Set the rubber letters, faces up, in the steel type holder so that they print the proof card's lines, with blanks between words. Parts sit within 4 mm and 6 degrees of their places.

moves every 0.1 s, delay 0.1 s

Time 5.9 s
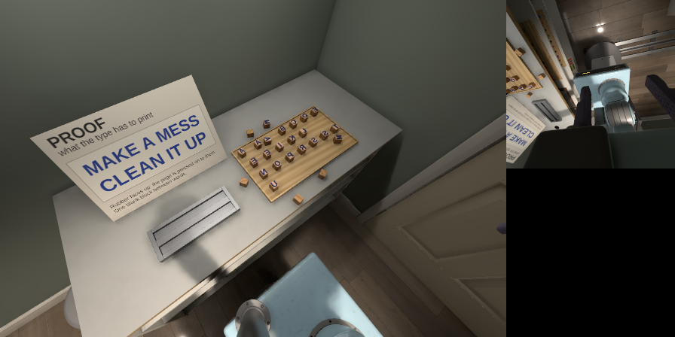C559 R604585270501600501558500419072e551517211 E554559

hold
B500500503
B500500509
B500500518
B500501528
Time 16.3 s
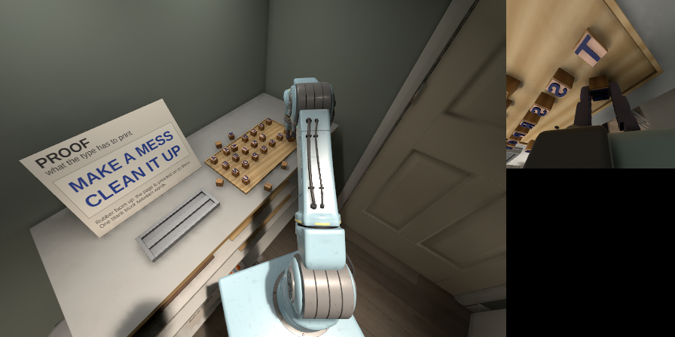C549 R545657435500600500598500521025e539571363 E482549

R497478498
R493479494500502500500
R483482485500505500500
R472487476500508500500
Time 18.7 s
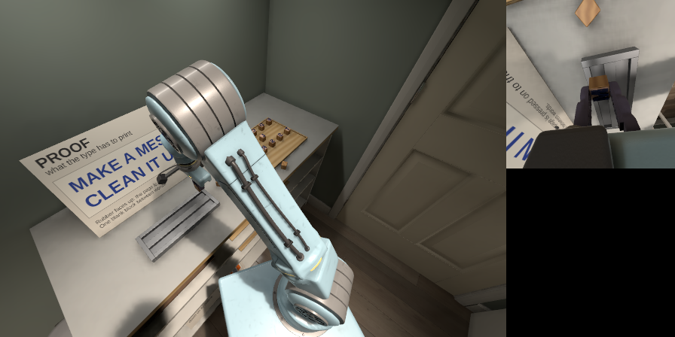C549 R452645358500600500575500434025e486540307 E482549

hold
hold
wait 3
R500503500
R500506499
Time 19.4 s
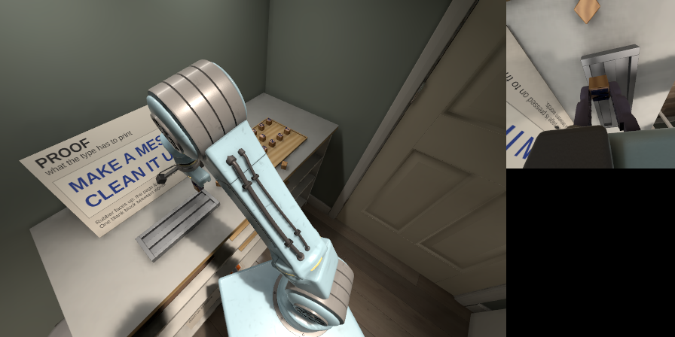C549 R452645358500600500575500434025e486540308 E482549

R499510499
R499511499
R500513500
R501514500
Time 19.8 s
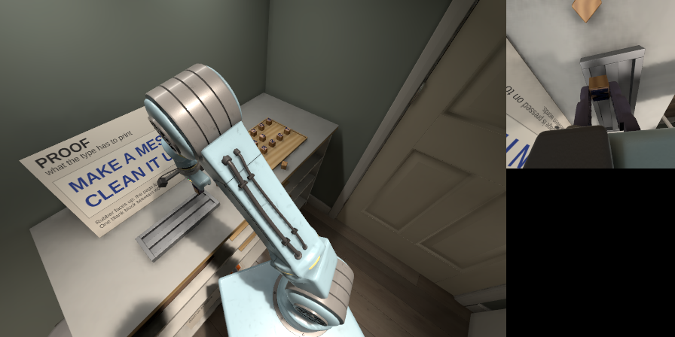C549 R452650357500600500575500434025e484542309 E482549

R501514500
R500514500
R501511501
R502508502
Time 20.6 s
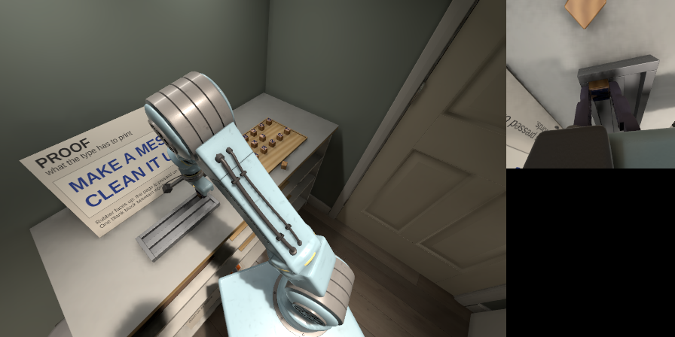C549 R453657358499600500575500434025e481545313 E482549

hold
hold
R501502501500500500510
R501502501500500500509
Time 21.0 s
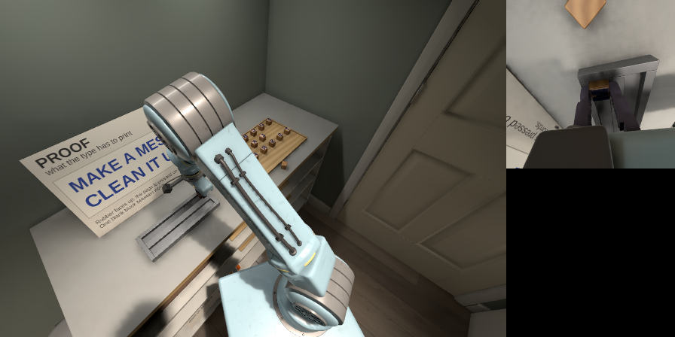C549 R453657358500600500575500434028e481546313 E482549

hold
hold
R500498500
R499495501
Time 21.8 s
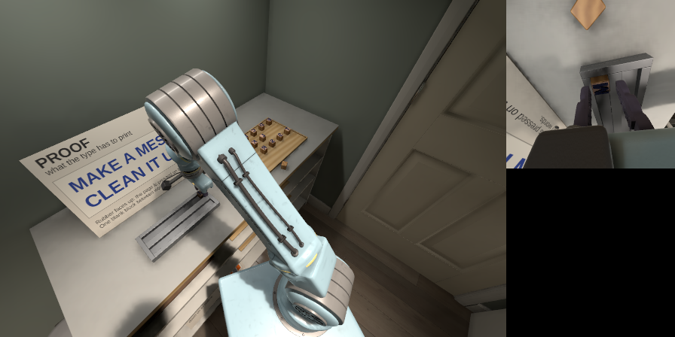C549 R453652359500600500575500434034e483543311 E482549

R505490514500490500500
R511493527500483500500
R517495540500476500500
R521497549499469500500
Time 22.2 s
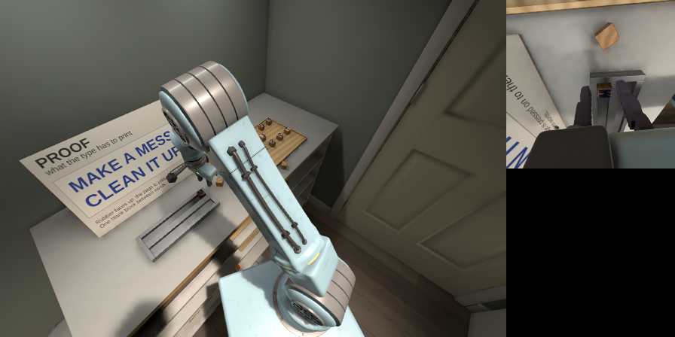C549 R457648370500600500589500455034e488543318 E482549

R524499554499465500500
R525501556500464500500
R525502557500463501500
R524503557500463501500
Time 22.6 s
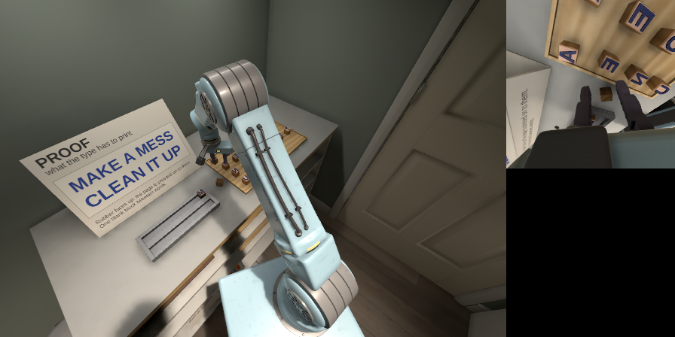C549 R468648394500600500600500507034e497550336 E482549

R523503554500464500500
R520502546500467500500
R515501535500474501500
R510501522501487501500
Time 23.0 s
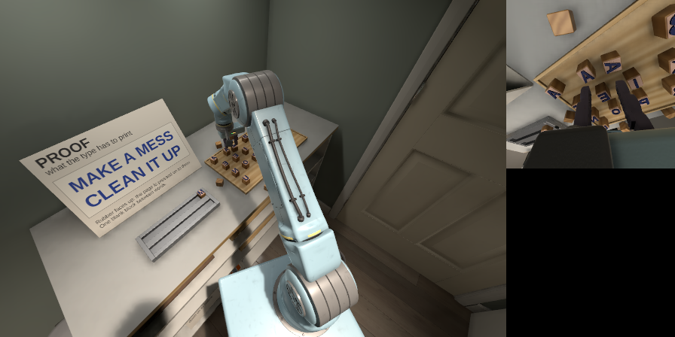C549 R476649413500600499587500550034e504558347 E482549

R505501512501495500500
hold
hold
R499499499
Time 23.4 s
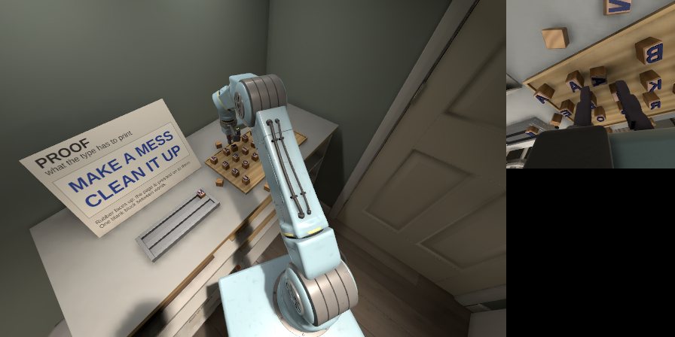C549 R478649418500600500582500557034e507562351 E482549

hold
hold
R500505499500501500500
R500511499
R499515499500501500500
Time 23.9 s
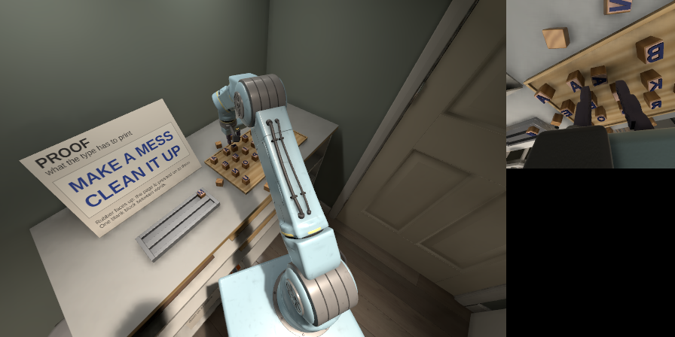C549 R478651417500600500583500556034e507562352 E482549

R500516499
R501513500
R501508501
hold
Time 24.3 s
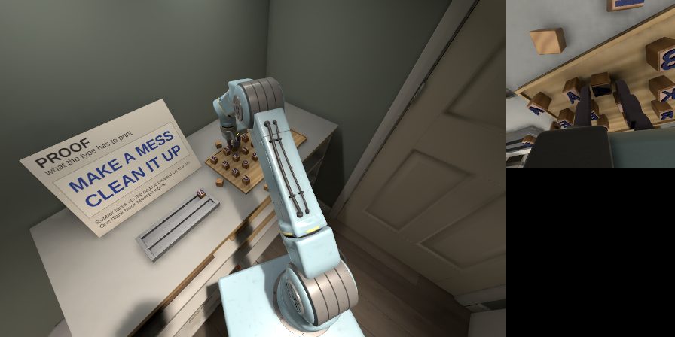C549 R478657417500600500583500555034e506565353 E482549

hold
R500500500500500500466
hold
hold
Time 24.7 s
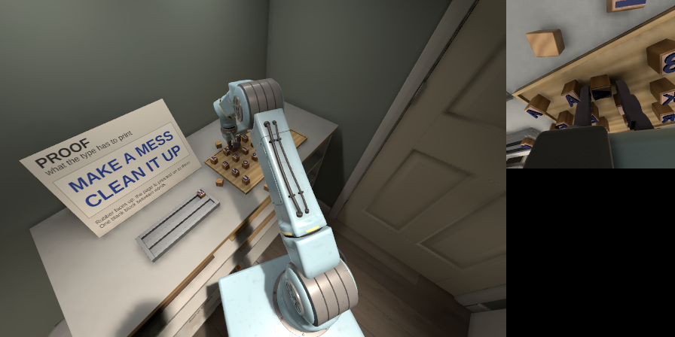C549 R478657417500600500583500555028e506565353 E482549

hold
hold
hold
R500491500
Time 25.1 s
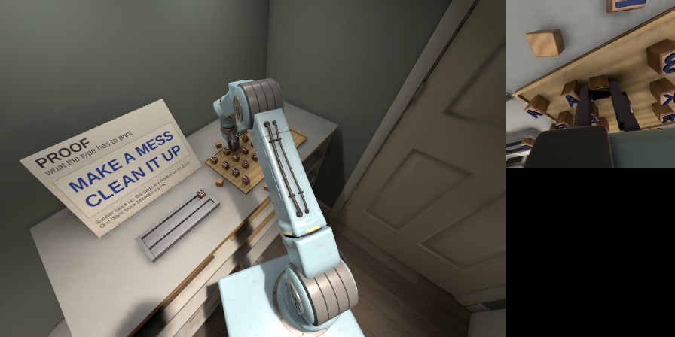C549 R478657417500600500583500556025e506565353 E482549

R500482499
R499478497500497500500
R497480492500493500500
R493483481500485500500
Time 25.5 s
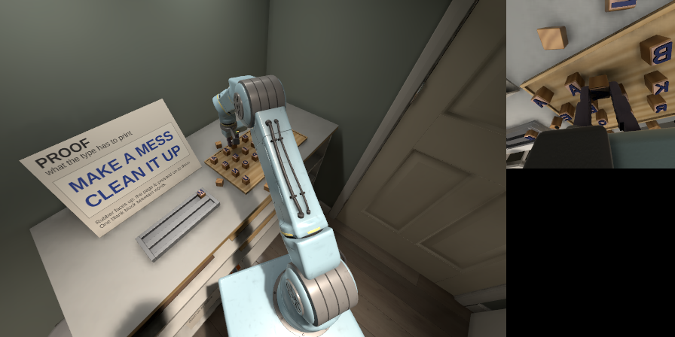C549 R478651417500600500582500557025e507562351 E482549

R488486468499476500500
R484491457499468500500
R481495449500461500500
R480498446500459501500
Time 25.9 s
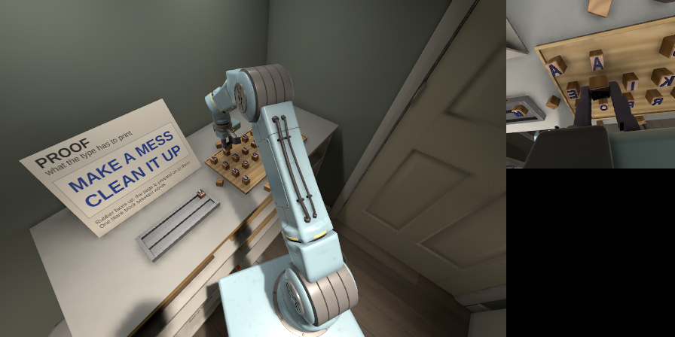C549 R472645401500600500552500585025e509550341 E482549

R480499445499458501500
R481500447500459500500
R480501446500459500500
R480503446499459500500
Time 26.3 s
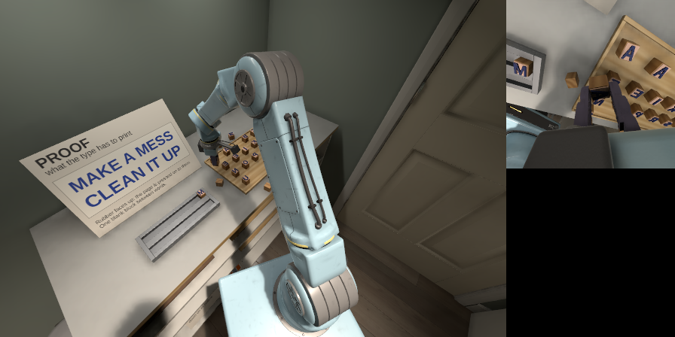C549 R464645377500600501491499600025e509542332 E482549

R481504447499459500500
R483504453500461500500
R486503462500466501500
R490502473499479501500
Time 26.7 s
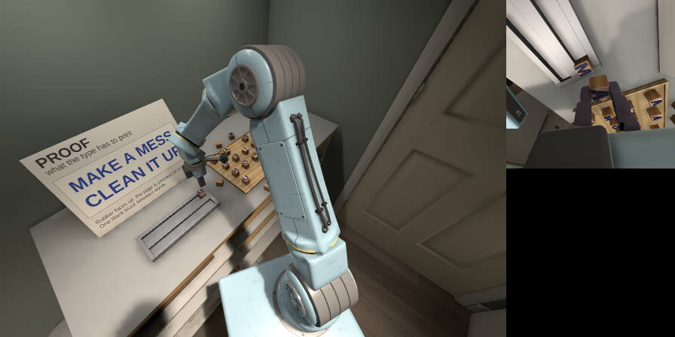C549 R457646357501600501440500580025e508540328 E482549

R494501482499491500500
R497500492
hold
R500500500500500500500
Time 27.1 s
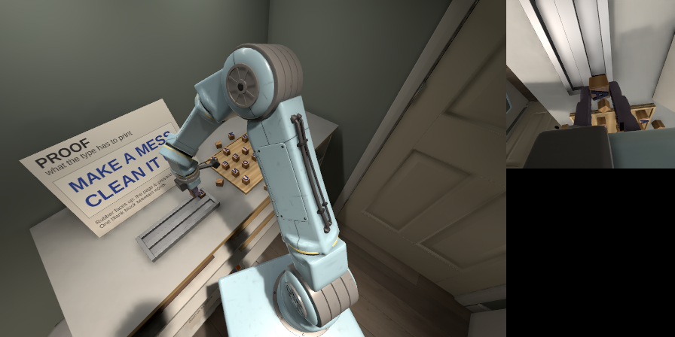C549 R453647349500600500425500566025e507539326 E482549

hold
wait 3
R499504500
R498509500
R498513500
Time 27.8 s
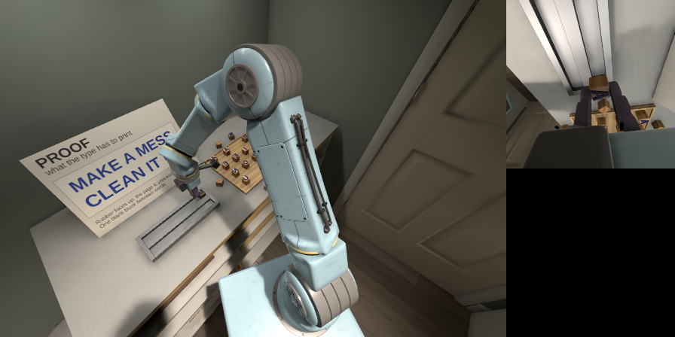C549 R453648349500600500425500566025e505540327 E482549

R499514500
R500513500
R501512500
R501510502
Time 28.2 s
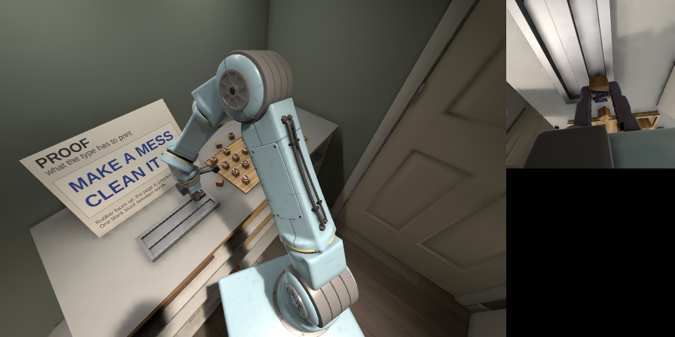C549 R453653349500600500425500566025e503542329 E482549

R502507503
R501505502
R500504501
hold
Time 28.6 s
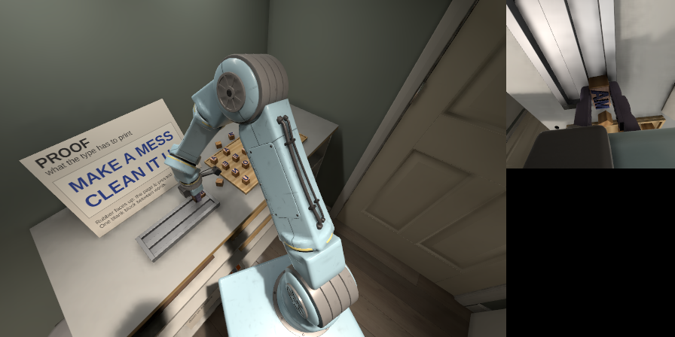C549 R453657349500600500425500566025e502544331 E482549

hold
R500502500500500500510
R500502500500500500509
hold
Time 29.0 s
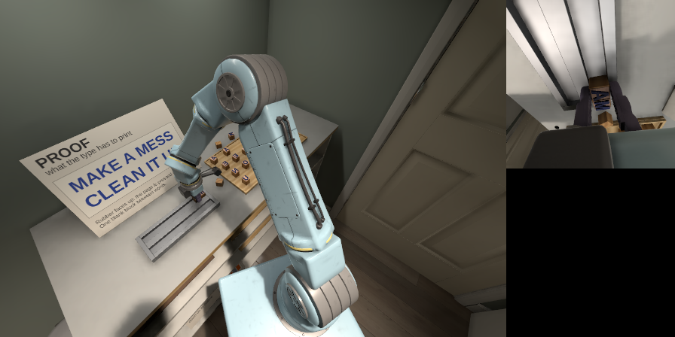C549 R453657349500600500425500566034e502544331 E482549

hold
R500498500
R500495500
R501491500
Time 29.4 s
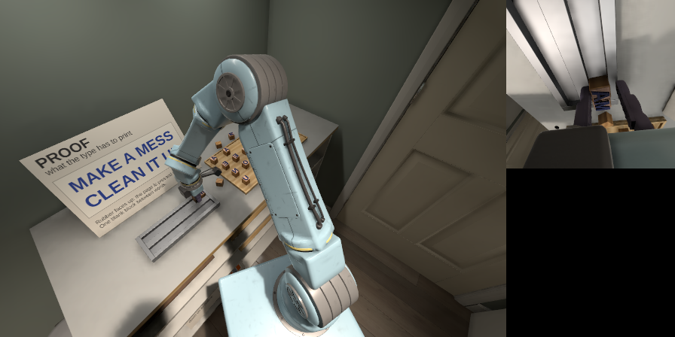C549 R454657349500600500425500566034e502544331 E482549

R500486500
R501484501
R504486505
R509490513
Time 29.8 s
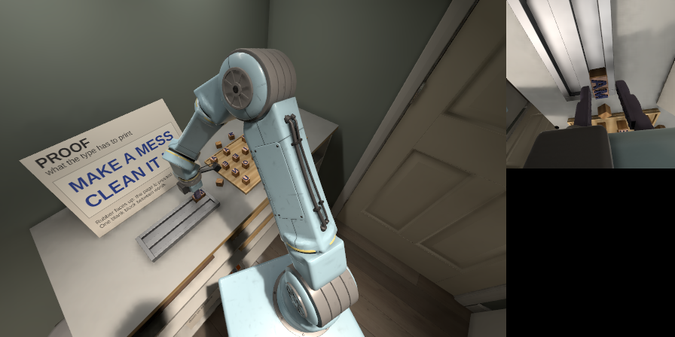C549 R454650350500600500425500566034e506541328 E482549

R516493523
R525495534
R532497544
R535499548
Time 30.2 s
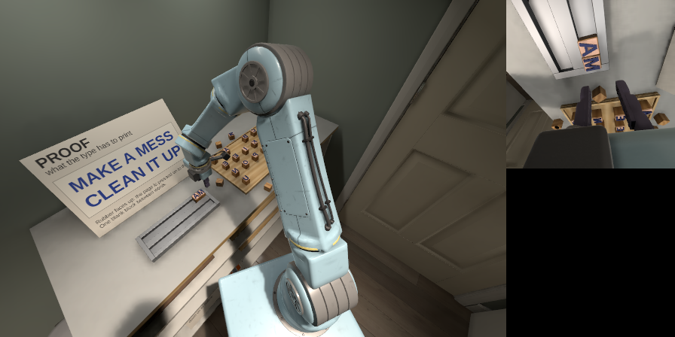C549 R464648364500600500425500566034e514541333 E482549

R536500550500501500500
R536500550
R536500549
R536501550
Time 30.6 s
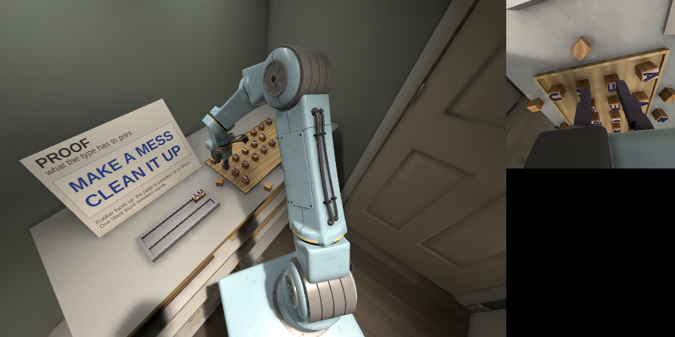C549 R481648386500600500426500567034e524545341 E482549

R535501549
R536502550
R535503549
R533503545
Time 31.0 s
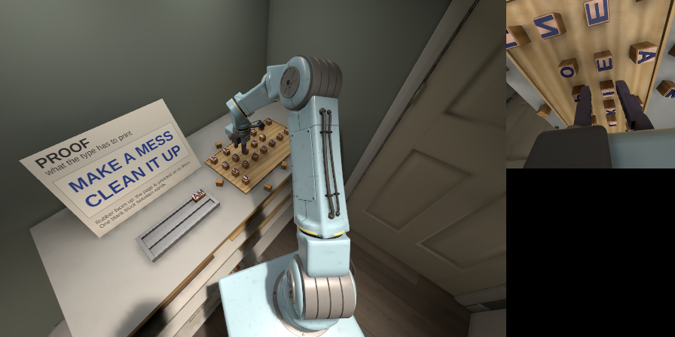C549 R496648408500600500426500567034e533554351 E482549

R530502540500501500500
R522502531
R514502521
R508501511
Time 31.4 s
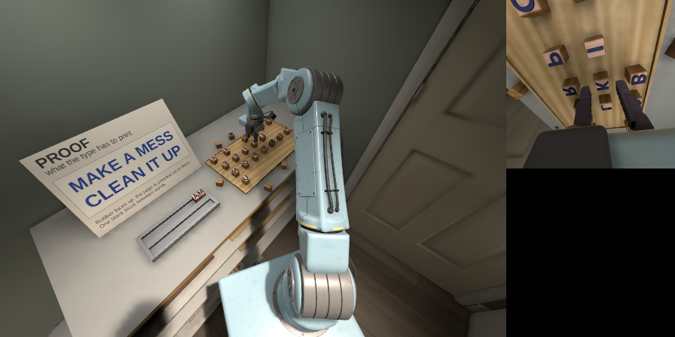C549 R505649421500600500426500567034e537560356 E482549

hold
hold
hold
hold
hold
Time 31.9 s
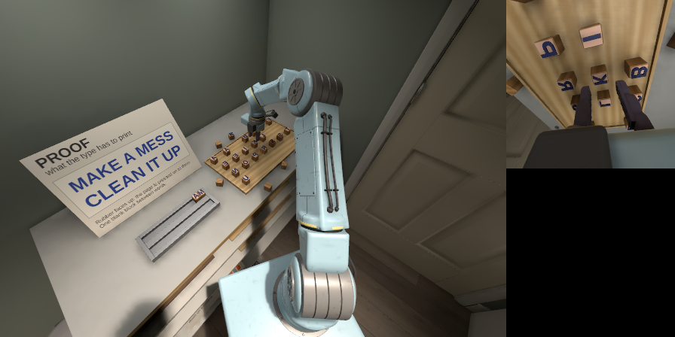C549 R507649423500600500426500567034e537562357 E482549

R500506500500498500500
R500512500500497500500
R500516500500498500500
R500516500
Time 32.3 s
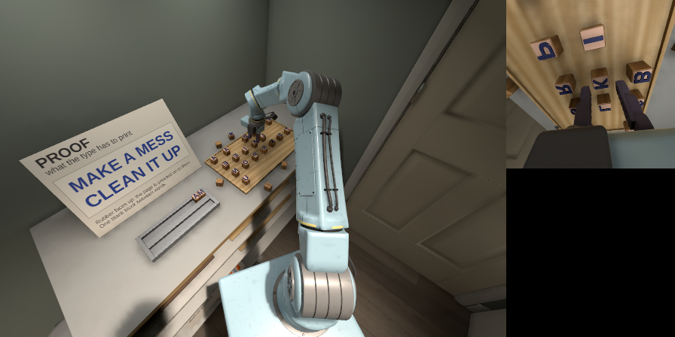C549 R507653423500600500424500565034e538564359 E482549

R499512501
R498508502
hold
hold
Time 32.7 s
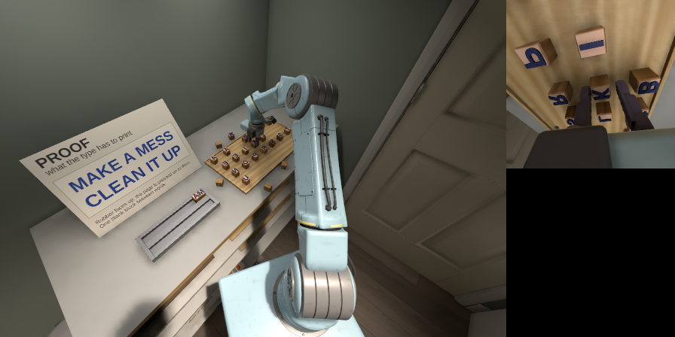C549 R506657423500600500424500565034e537566360 E482549

R500500500500500500466
R500500500
hold
hold
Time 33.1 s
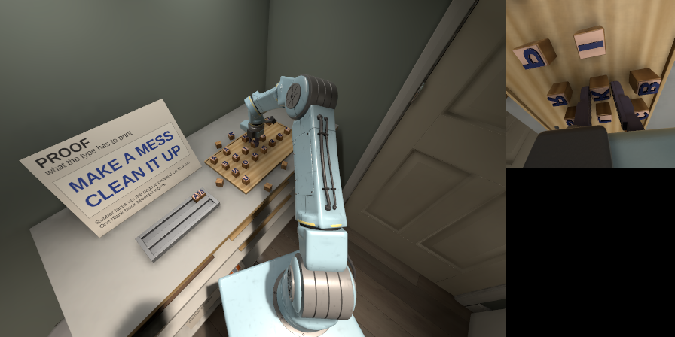C549 R506657423500600500424500565026e537566360 E482549

hold
hold
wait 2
R500491500
R500482500
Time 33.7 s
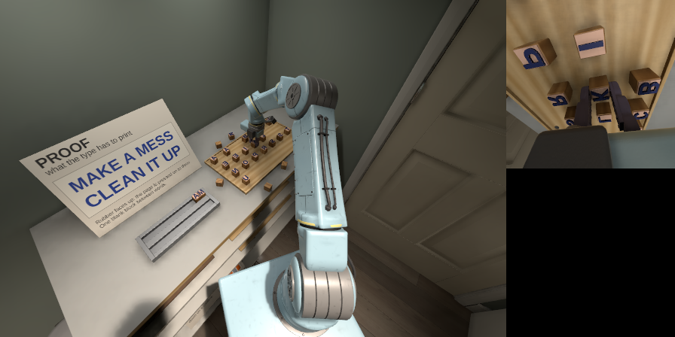C549 R506657423500600500424500565025e537565360 E482549

R498478497
R494480491
R486483481
R477487470
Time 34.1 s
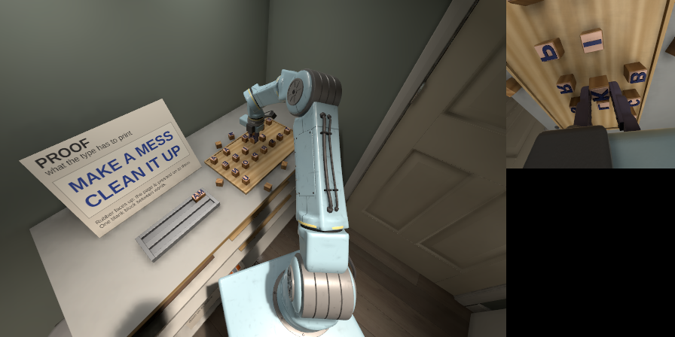C549 R505649421500600500424500565025e537561357 E482549

R468492458
R464495450
R462497447
R462499448
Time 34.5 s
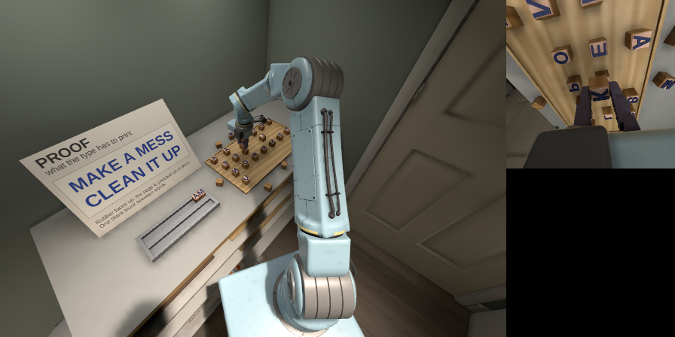C549 R492645404500600500424500565025e531551348 E482549

R461500447500501500500
R461500446
R462500447
R462502447
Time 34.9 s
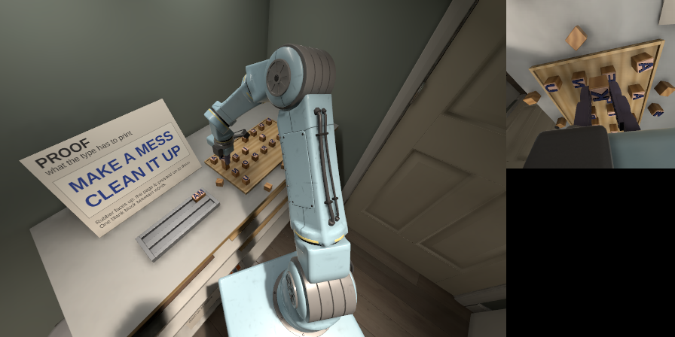C549 R476645381500600501425500566025e522543338 E482549

R462503448
R463503449
R467503454
R473503462
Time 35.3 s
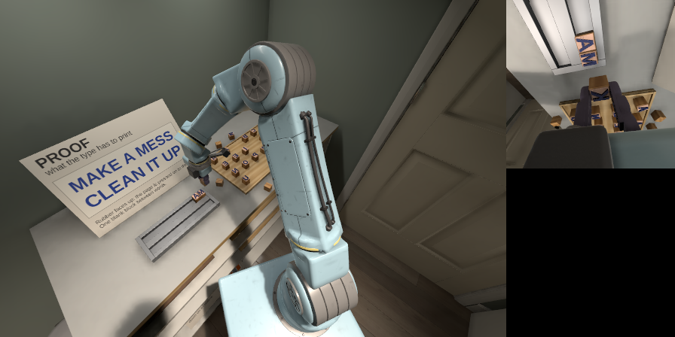C549 R457646355500600500425500566025e508539328 E482549

R481503474
R487501483
R494500492
hold
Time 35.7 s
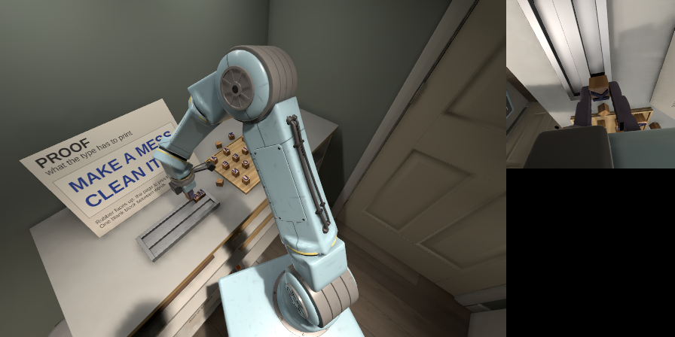C549 R449647345500600500425500566025e504539325 E482549

hold
hold
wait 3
R500505500500501500500
R500510500
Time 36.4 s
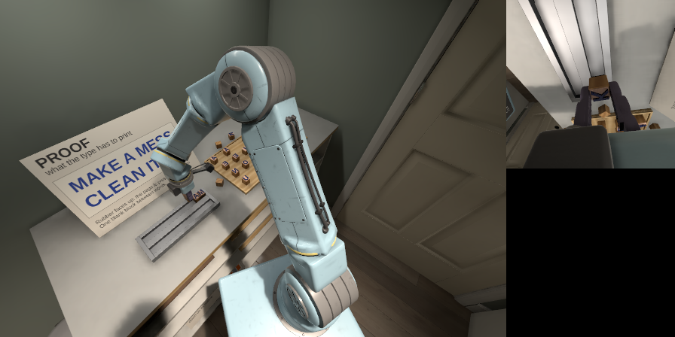C549 R449647345500600500425500566025e504539325 E482549

R500513500
R500513500
R500513500
R500512500
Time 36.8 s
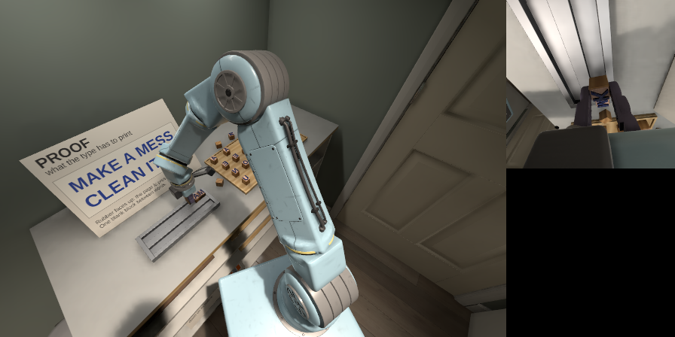C549 R449653345500600500425500566025e501542327 E482549

R501510501
R502508502
R502506502
R501504501
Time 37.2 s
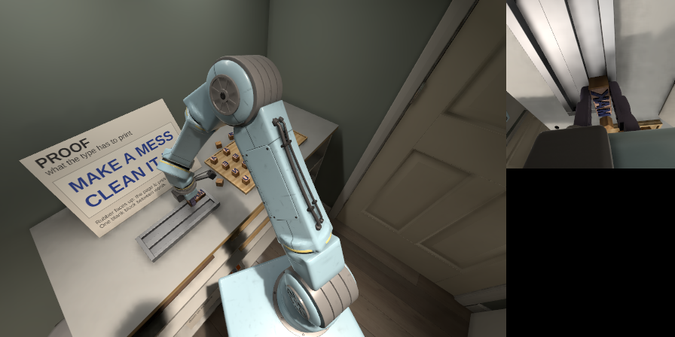C549 R450657345500600500425500566025e500544329 E482549

hold
hold
R500501500500500500510
R500501500500500500509
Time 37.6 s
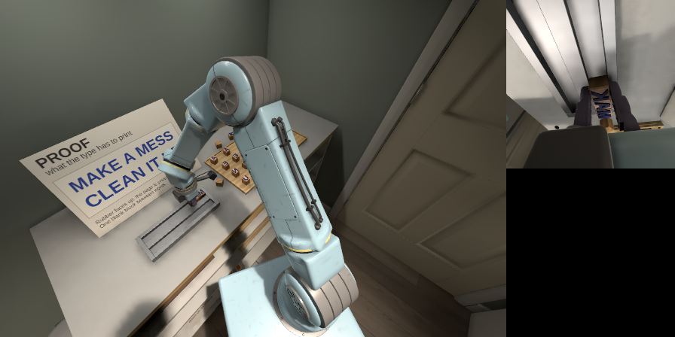C549 R450657345500600500425500566025e499544329 E482549

hold
hold
R500499500
R501496500
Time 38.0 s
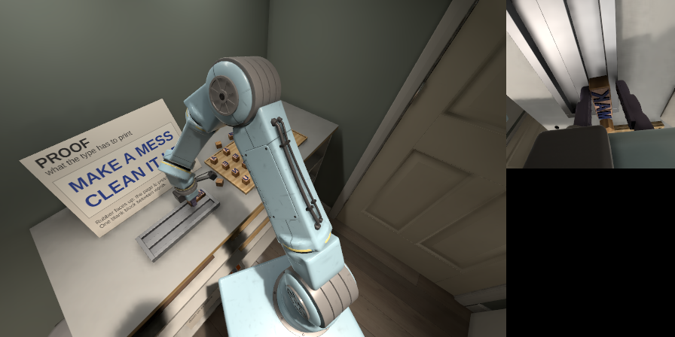C549 R450657345500600500425500566034e499544329 E482549

R501491499
R501485499
R501484502
R503486506
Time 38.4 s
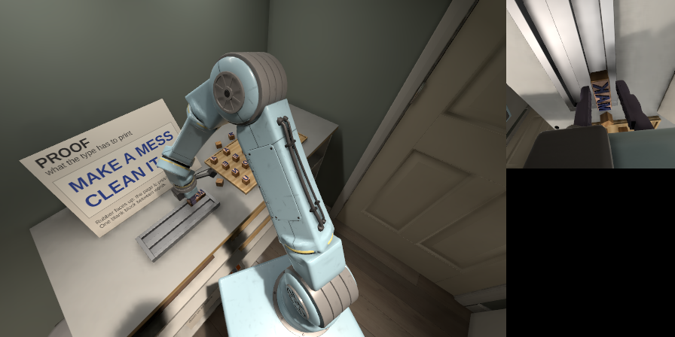C549 R450653345500600500425500566034e501542327 E482549

R508490514
R515492525
R522495537
R528498547
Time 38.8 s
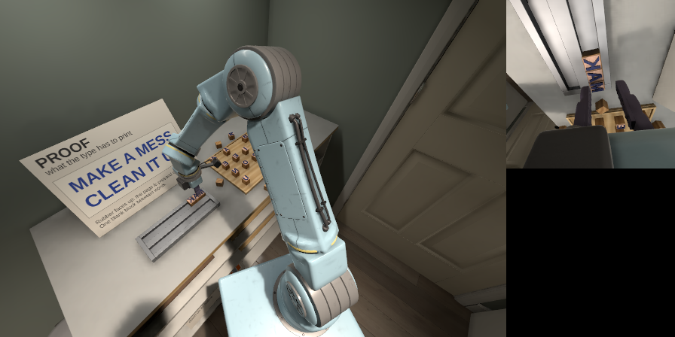C549 R457648356500600500425500566034e509541330 E482549

R531500553
R533502555
R531503550
R526503543
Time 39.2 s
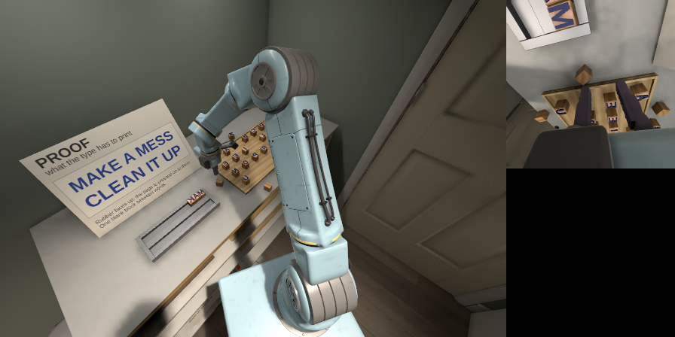C549 R469649376500600500425500567034e516544337 E482549

R520502534
R513501522
R507500511
hold
